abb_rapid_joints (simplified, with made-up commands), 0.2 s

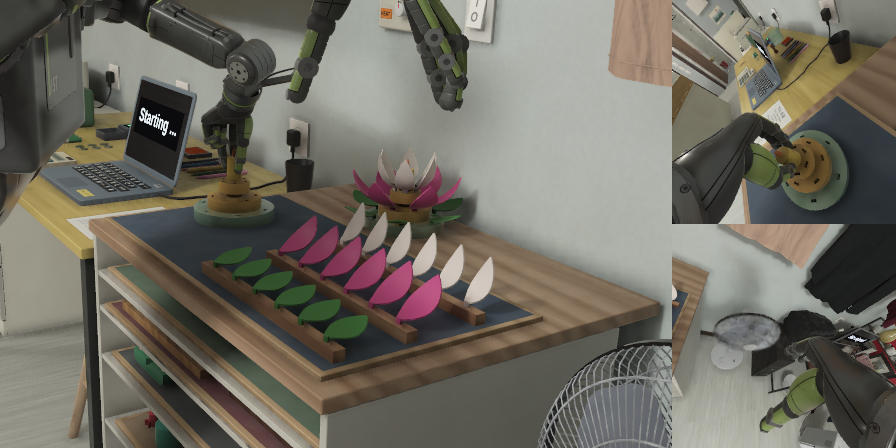R joints 80 79 -43 114 -98 93 -149, 422 -380 386, 0 -1 -100, 100 0 0, 96, tips 15 -12 123, 21 106 124, 4 106 125, -13 107 122, -28 104 102. L joints 83 88 -104 117 59 -102 145, 287 514 110, -1 -1 -100, 41 -91 0, 18, tips 15 -28 124, 23 -61 125, 6 -61 125, -10 -42 56, -22 -42 51. Torso joints 455. Base. Camera 333 -1086 493, 9 95 -29, 100 -8 4
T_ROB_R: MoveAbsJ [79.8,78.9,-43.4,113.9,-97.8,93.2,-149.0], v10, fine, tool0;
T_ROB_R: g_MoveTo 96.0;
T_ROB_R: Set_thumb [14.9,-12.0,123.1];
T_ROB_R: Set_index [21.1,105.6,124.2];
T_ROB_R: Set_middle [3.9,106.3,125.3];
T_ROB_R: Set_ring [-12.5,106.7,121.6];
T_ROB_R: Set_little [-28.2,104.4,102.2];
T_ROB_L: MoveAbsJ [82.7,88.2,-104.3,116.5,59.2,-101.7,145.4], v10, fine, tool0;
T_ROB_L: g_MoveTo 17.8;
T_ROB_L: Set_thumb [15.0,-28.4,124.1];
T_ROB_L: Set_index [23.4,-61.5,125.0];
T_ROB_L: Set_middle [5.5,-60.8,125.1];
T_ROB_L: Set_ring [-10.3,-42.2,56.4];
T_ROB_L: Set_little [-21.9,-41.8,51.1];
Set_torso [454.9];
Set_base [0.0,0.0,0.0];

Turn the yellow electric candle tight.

T_ROB_R: MoveAbsJ [79.9,78.7,-43.4,113.9,-97.9,93.4,-148.9], v10, fine, tool0;
T_ROB_L: MoveAbsJ [79.8,95.0,-104.6,124.1,46.2,-90.9,127.4], v200, fine, tool0;
T_ROB_L: g_MoveTo 2.8;
T_ROB_L: Set_thumb [18.0,-56.2,114.2];
T_ROB_L: Set_index [21.3,-47.5,120.1];
T_ROB_L: Set_middle [5.2,-47.0,119.3];
T_ROB_L: Set_ring [-10.6,-42.1,56.4];
T_ROB_L: Set_little [-21.3,-41.0,51.7];
Set_base [-0.1,0.0,0.0];
